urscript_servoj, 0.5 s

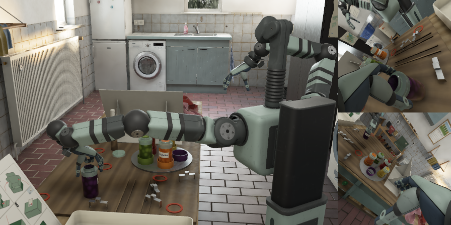R joints 154 40 81 118 57 -36 -39, 353 -58 333, 0 -1 -100, 63 78 -1, 81, tips 13 -10 103, 18 89 104, 3 90 105, -11 90 102. L joints 155 72 -32 41 -43 -106 -102, 286 630 112, 1 0 -100, -11 99 0, 74, tips 13 4 104, 20 -82 106, 5 -83 105, -8 -34 55. Torso joints 636. Base. Camera -886 874 720, 85 -41 -31, -44 -90 0
servoj([2.6936, 0.7023, 1.4128, 2.0675, 1.0020, -0.6297, -0.6868]) # right
rq_move(0) # right
set_thumb([0.013, -0.010, 0.103]) # right
set_index([0.018, 0.089, 0.104]) # right
set_middle([0.003, 0.090, 0.105]) # right
set_ring([-0.011, 0.090, 0.102]) # right
servoj([2.7042, 1.2487, -0.5548, 0.7175, -0.7506, -1.8499, -1.7715]) # left
rq_move(22) # left
set_thumb([0.013, 0.004, 0.104]) # left
set_index([0.020, -0.082, 0.106]) # left
set_middle([0.005, -0.083, 0.105]) # left
set_ring([-0.008, -0.034, 0.055]) # left
set_torso([0.636])
set_base([0.000, 0.000, 0.0000])

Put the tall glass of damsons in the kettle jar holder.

rq_move(77) # left
set_thumb([0.013, -0.006, 0.105]) # left
set_index([0.020, -0.073, 0.105]) # left
set_middle([0.005, -0.074, 0.105]) # left
set_base([0.000, 0.000, -0.0003])
